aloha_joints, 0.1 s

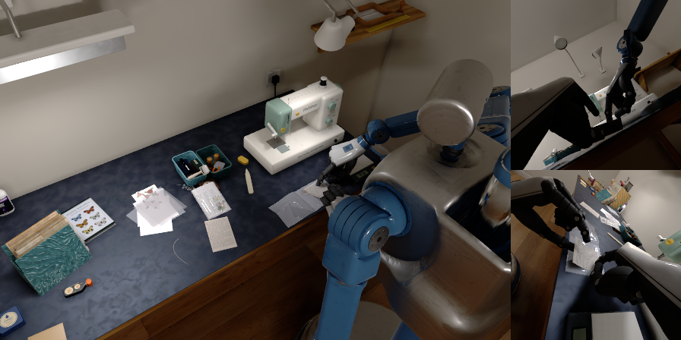R joints 58 67 -91 118 75 -29 -18, 545 -226 7, 4 6 -100, 42 91 7, 0, tips 46 110 134, 40 156 172, 8 57 91, -14 53 84, -31 54 77. L joints -13 14 -56 104 57 48 -65, 474 -117 48, 92 -24 -31, -30 7 -95, 15, tips 21 -41 177, 22 -92 178, 9 -62 105, -14 -58 93, -31 -56 85. Torso joints 380. Camera -285 831 1328, 57 -42 -70, -57 -82 3
[-0.226, 0.238, -0.980, 1.823, 0.988, 0.837, -1.142, 0.11, 0.021, -0.041, 0.177, 0.022, -0.092, 0.178, 0.009, -0.062, 0.105, -0.014, -0.058, 0.093, -0.031, -0.056, 0.085, 1.008, 1.175, -1.592, 2.058, 1.312, -0.507, -0.318, 0.00, 0.046, 0.110, 0.134, 0.040, 0.156, 0.172, 0.008, 0.057, 0.091, -0.014, 0.053, 0.084, -0.031, 0.054, 0.077, 0.380]

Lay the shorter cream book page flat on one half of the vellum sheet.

[-0.272, 0.265, -0.995, 1.862, 0.962, 0.857, -1.148, 0.21, 0.022, -0.030, 0.177, 0.022, -0.103, 0.178, 0.009, -0.062, 0.105, -0.014, -0.058, 0.093, -0.030, -0.056, 0.085, 1.009, 1.172, -1.592, 2.058, 1.298, -0.516, -0.302, 0.00, 0.047, 0.111, 0.134, 0.040, 0.153, 0.173, 0.008, 0.057, 0.091, -0.014, 0.054, 0.083, -0.031, 0.054, 0.077, 0.379]
